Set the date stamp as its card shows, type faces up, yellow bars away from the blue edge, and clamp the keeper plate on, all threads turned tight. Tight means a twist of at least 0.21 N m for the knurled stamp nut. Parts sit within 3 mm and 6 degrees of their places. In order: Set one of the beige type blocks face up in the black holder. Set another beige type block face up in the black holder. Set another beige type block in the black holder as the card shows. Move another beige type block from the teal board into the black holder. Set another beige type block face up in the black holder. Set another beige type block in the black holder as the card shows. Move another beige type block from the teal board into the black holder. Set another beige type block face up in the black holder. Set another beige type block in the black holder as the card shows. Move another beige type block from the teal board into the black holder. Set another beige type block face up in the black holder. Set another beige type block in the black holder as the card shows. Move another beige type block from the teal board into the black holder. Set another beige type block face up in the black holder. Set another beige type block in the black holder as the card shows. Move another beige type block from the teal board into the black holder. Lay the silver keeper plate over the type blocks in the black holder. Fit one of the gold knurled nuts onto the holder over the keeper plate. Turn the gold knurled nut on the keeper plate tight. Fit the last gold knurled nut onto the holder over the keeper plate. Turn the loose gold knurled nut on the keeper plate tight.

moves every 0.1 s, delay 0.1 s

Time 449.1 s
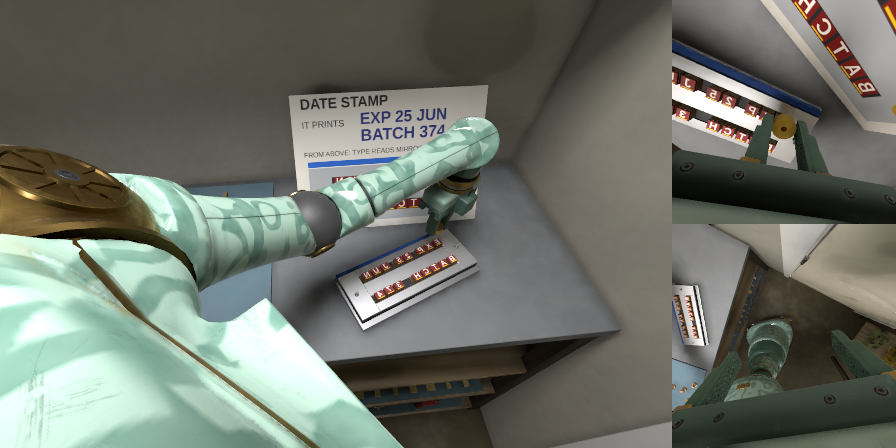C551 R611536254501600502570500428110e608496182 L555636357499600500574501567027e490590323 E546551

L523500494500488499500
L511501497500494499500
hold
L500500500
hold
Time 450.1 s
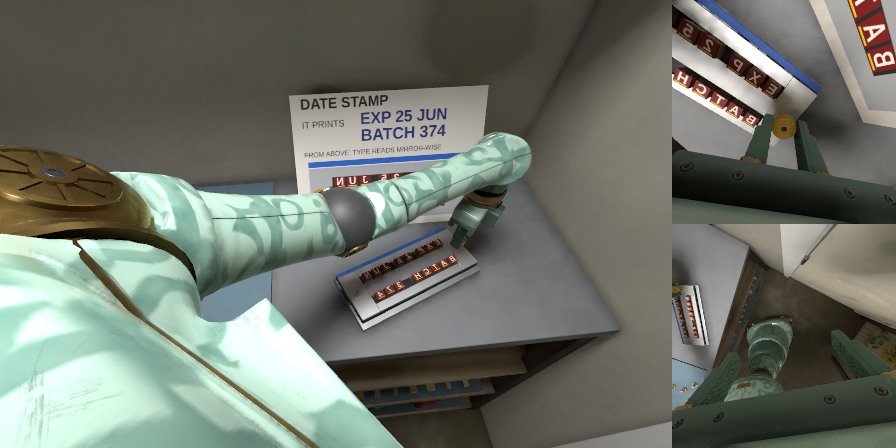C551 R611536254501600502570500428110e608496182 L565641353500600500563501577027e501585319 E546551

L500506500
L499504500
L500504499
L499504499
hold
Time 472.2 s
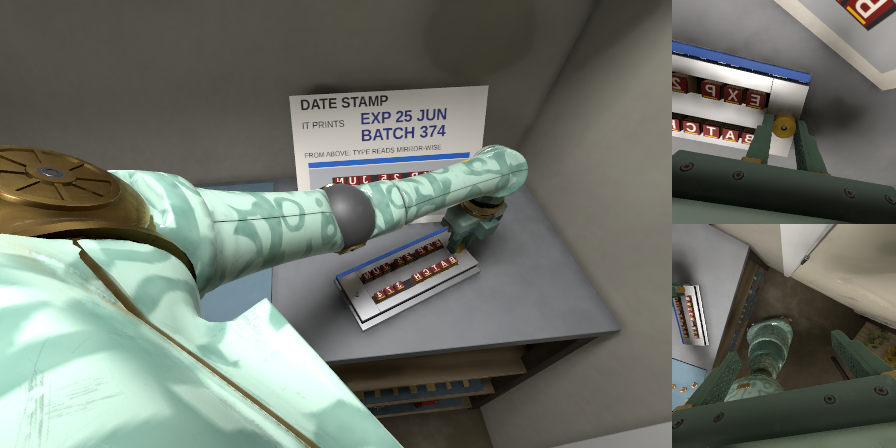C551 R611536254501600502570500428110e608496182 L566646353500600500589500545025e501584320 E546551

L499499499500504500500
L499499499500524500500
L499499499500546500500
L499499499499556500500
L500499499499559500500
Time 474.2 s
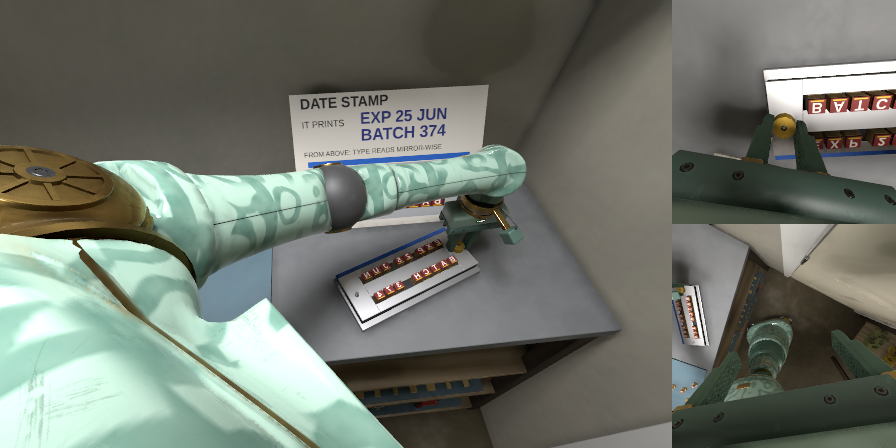C551 R611536254501600502570500428110e608496182 L565646353500600500400500493025e498580326 E546551

L499499499499556501500
L499499499500546501500
L499499499500535500500
L499499499500528500500
L499499499500527500500
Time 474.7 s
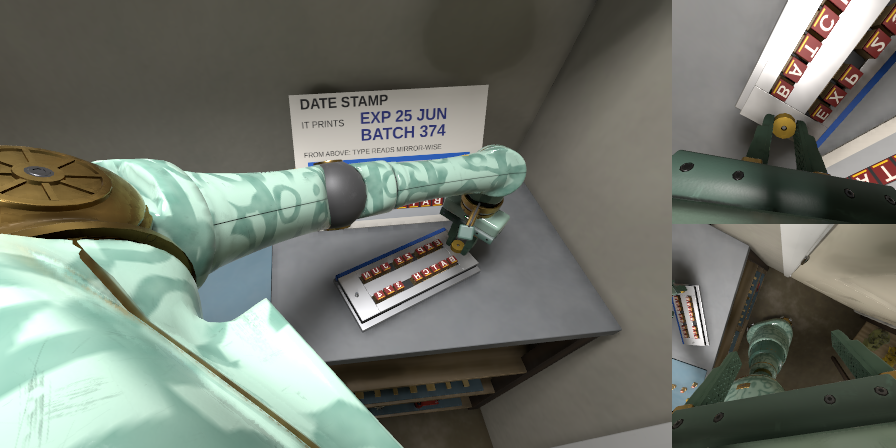C551 R611536254501600502570500428110e608496182 L565646353500600500428500570025e498580326 E546551

L499499499500527500500
L499499499500525501500
L499499499500516501500
L499499499500507500500
hold
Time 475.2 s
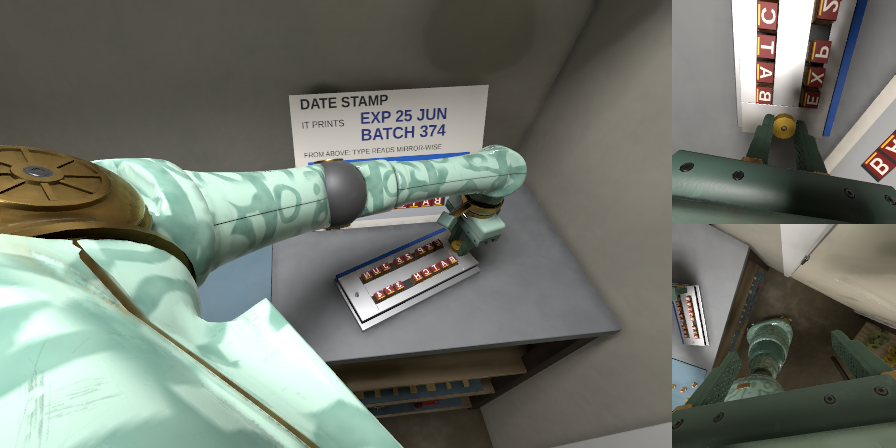C551 R611536254501600502570500428110e608496182 L565646353500600500467500595025e498579327 E546551

hold
L499499499500501500510
L499499499500501500508
hold
hold
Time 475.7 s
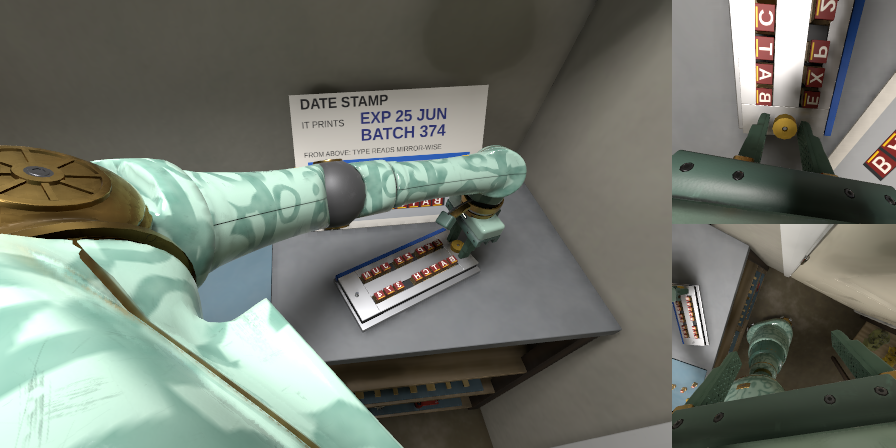C551 R611536254501600502570501428110e608496182 L565646353500600500469500595033e498580327 E546551

L500498501
L500487500
L496476499500497500505
L477474496500486500500e469502518
L456480492500474500500e448508523
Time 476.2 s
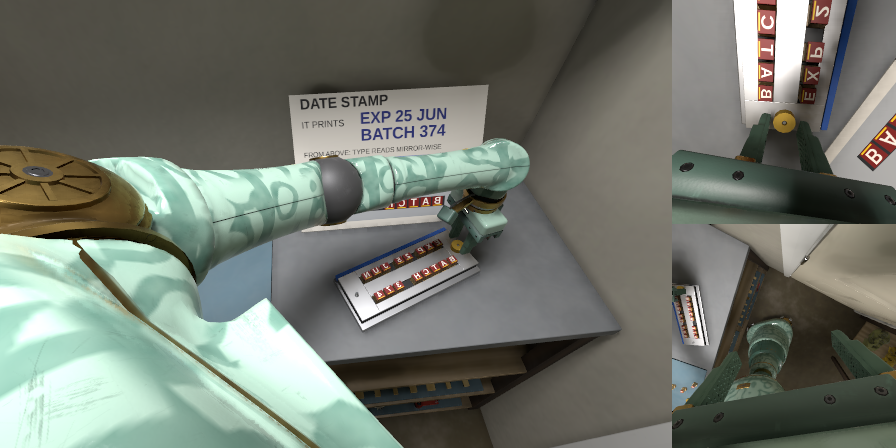C551 R611536254501600502570501428110e608496182 L565642353500600500469500595033e496579329 E546551

L442489489499467500500
L437495487499464501500
L436499486499462501500
L437500486499462501500
L437501487499462501500
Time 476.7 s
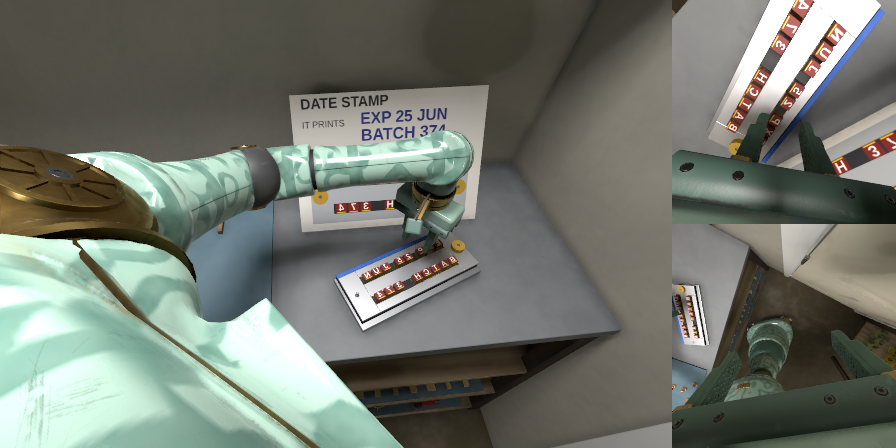C551 R611536254501600502570501428110e608496182 L537635347501600501422500562038e465582338 E546551

L437501487499462501500
L437501487499462501500
L437500487499463501500
L443500488499467500500
L451500490499471500500
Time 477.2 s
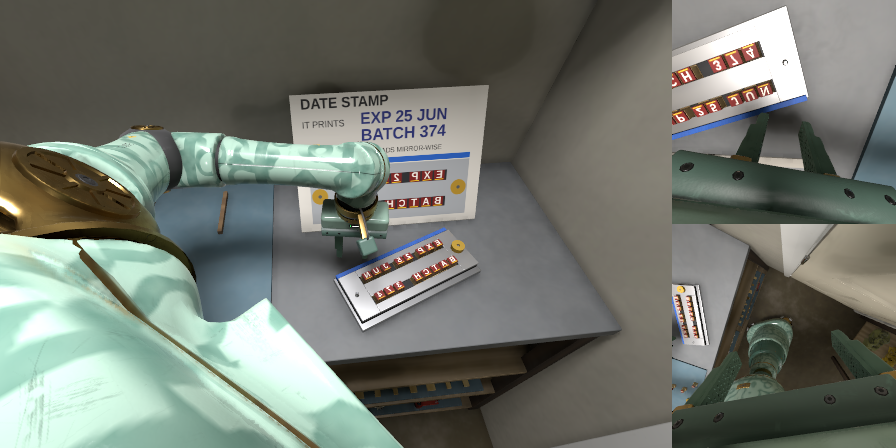C551 R611536254501600502570501428110e608496182 L505635340500600501400500500038e432574339 E546551

L463500493499477501500
L474500495500484501500
L486500497500492501500
hold
hold
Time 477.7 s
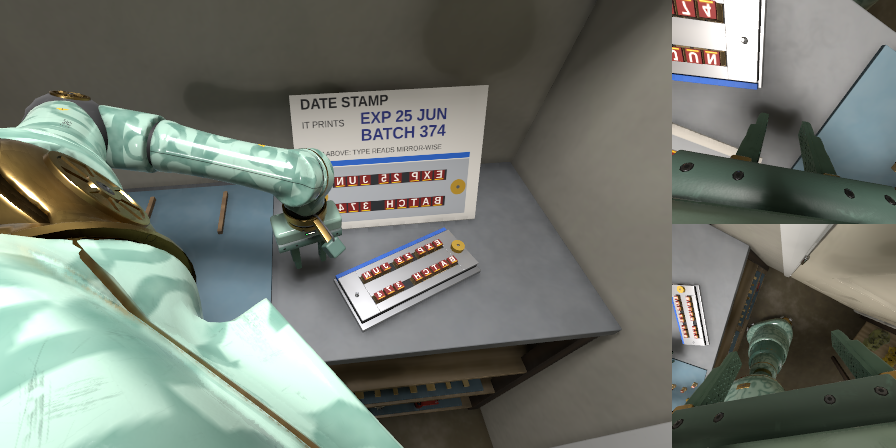C551 R611536254501600502570501428110e608496182 L487635337500600501407500464038e417562336 E546551

hold
R500498500
R499495499e500496500 L500501499e500500498
R499491499e500493500 Le500498497
R499488499e498488499 Le500496496
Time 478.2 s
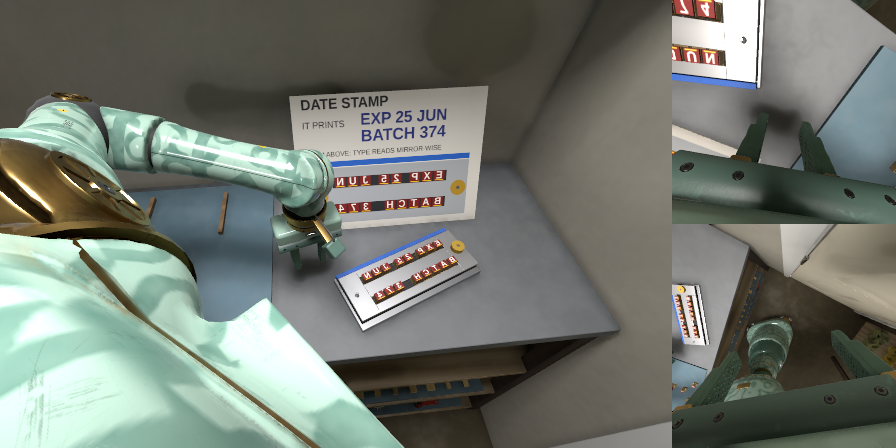C551 R611536254501600502570500428110e608497182 L488636337500600500407500464038e418563336 E546551

R500485499e496481499 Le501495496
R500482500e493474499 Le501493495
R500480500e489469499 Le502492495
R499480500e488467498 Le502492495
R500480499e493474498 L499500500e502492494
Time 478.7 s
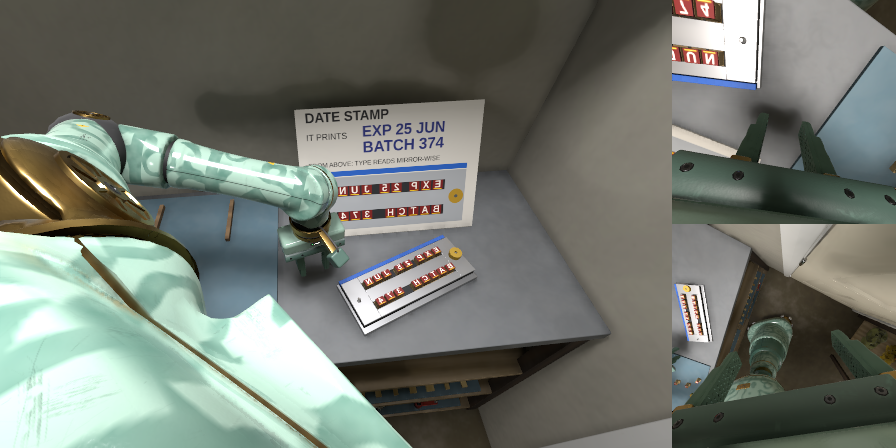C551 R612536256501600502570500428110e607494183 L489645338500600500407500464038e420569336 E546551

R501480499501501499500e499482498 Le502492494
R500483498e501487498 Le502492495
R499484498e500487498 L500499500e502493496
R499487499e499489499 Le501495497
R499491500e499493499 L500498500
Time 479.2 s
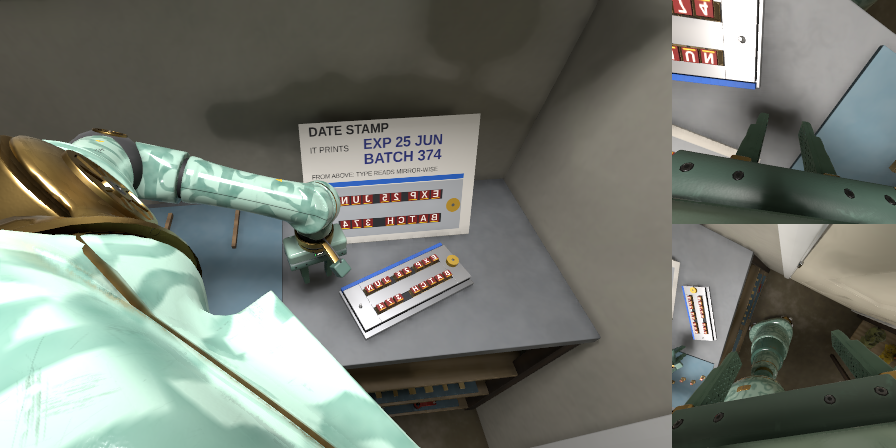C551 R614536257502600503569501428110e607493184 L490654340500600500407500464038e423574334 E546551

L500499500
hold
R500500499
hold
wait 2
Le497508493
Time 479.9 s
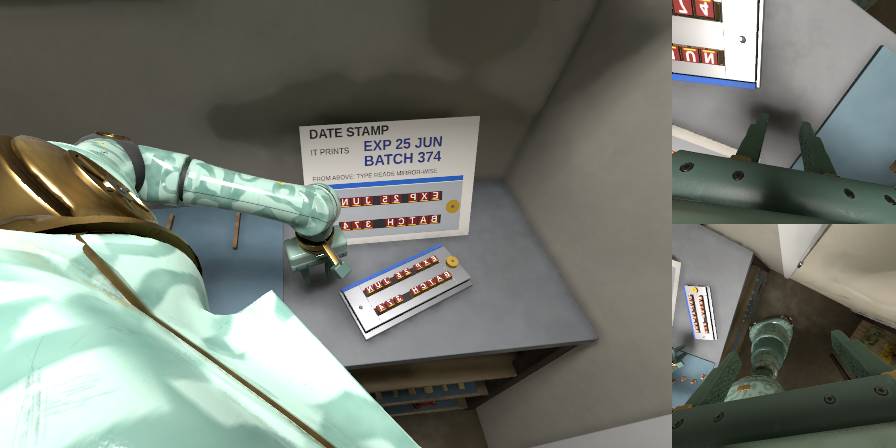C551 R614535257502600503569501428110e607492184 L490655340500600500407500464038e423574334 E546551

Le495517486
L500500499e495522482
Le496523480
Le498524477
Le500526474
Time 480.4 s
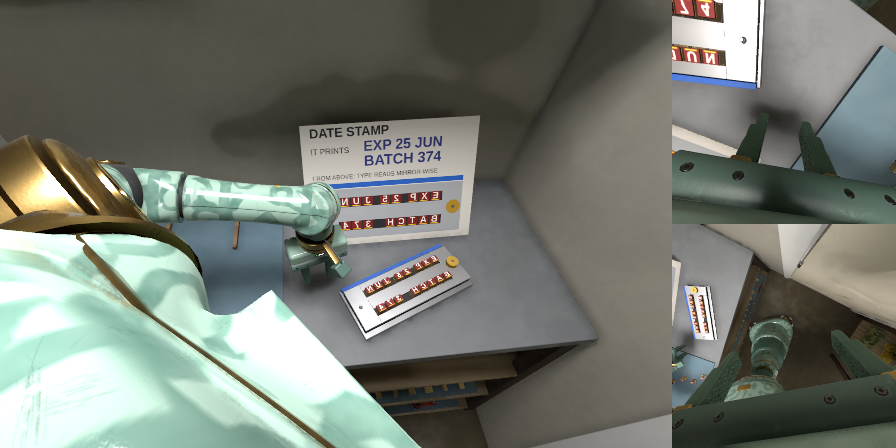C551 R614535257502600503569501428110e607492184 L491655340500600500407500464038e421582327 E546551

L500500499e502528472
Le505529470
Le505522476
hold
hold
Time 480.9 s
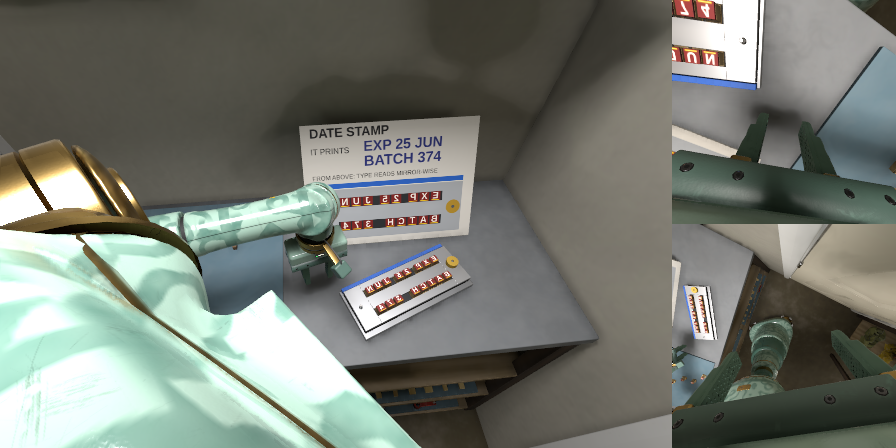C551 R614535257502600503569501428110e607492184 L490655340500600500407500464038e423596313 E546551

hold
L494500498500491500500
L487500495500481500500
L480500492500470500500e483498485
L475500491500463500500e480498480
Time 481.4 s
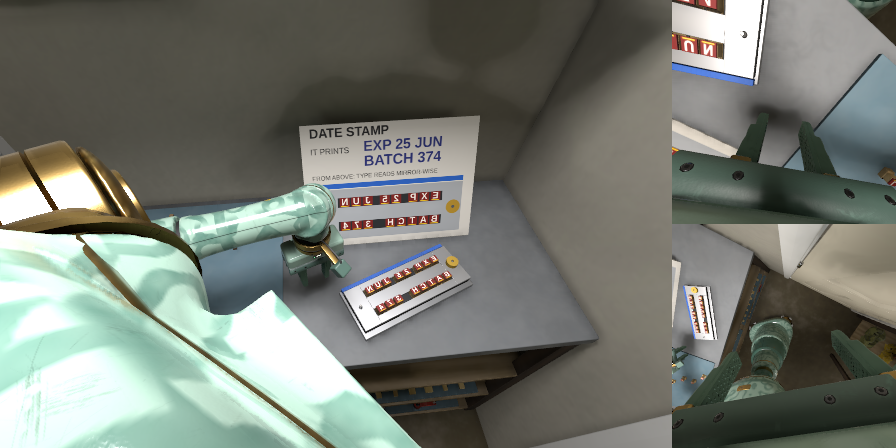C551 R614535257502600503569501428110e606492184 L488655339500600500412500452038e421596311 E546551

L473501490500459500500e479497478
L473501489500457500500e479496477
L473501489500457500500e481497474
L472501489500458501500e483498472
L472501489500457501500e485498469
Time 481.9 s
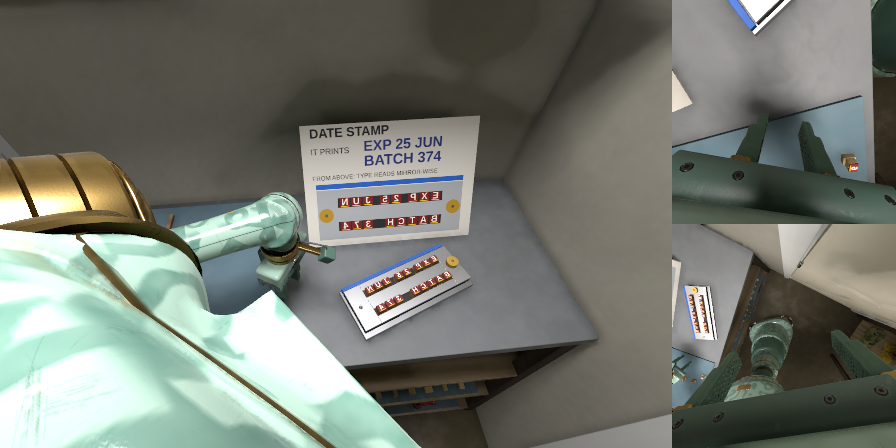C551 R614535257502600503569501428110e607492184 L474656334501600500467500406038e410594299 E546551

L472501490500457501500e487498467
L472501490500457501500e490499466
L472501489500458501500e492499465
L472501489500458500500e494499464
L472501489500458500500e497499463
